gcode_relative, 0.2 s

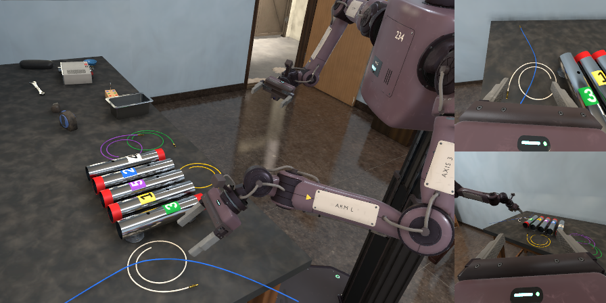R 348 -347 1019, 53 85 -7, 85 -51 15, 110. L 584 252 903, 72 27 -64, 36 -93 0, 90. Camera 567 866 1529, -7 -85 -53, -99 1 11

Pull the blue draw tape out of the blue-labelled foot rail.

T2 G91 G1 X-14.7 Y-6.1 Z35.8 A0.0 B0.0 C-0.2 S103.5
